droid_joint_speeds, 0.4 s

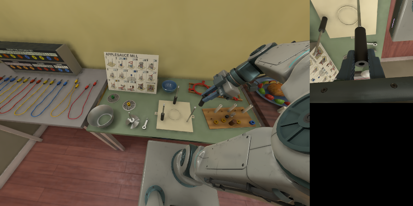R joints 13 -11 -13 124 23 81 57, 325 -38 278, -1 48 -88, -100 -2 0, 20. Torso joints 450. Base. Camera -4 159 651, 58 7 -81, 12 -99 0

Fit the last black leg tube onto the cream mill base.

[-0.03, -0.04, 0.05, 0.05, 0.03, -0.06, 0.04, 0.91, 0.000, 0.000, 0.000, 0.000]
